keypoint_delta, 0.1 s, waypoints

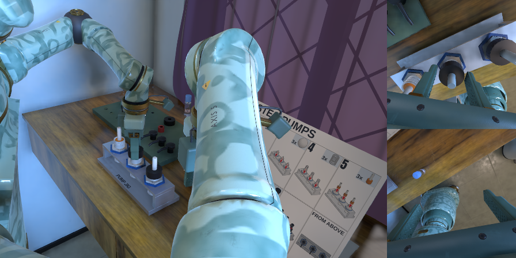R 46 331 359, 0 100 0, 39 0 -92, 110. L -117 504 745, 0 100 0, 6 0 -100, 50. Base. Camera 614, 4 50 87, 100 -8 0

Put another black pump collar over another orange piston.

R500500500 L499499500505501500497501499 B500500500
